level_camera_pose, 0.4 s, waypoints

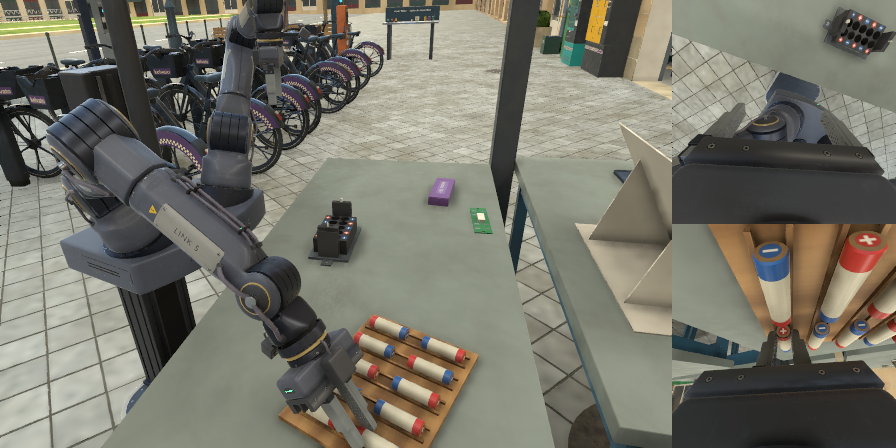R 14 500 385, 51 79 -35, 57 0 82, 20. L -166 206 1156, 0 100 0, 0 0 -100, 110. Base. Camera 529, -2 45 89, 100 4 0
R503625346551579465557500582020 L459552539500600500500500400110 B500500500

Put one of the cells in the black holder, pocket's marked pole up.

R503614354545582466561499580000 L459551539
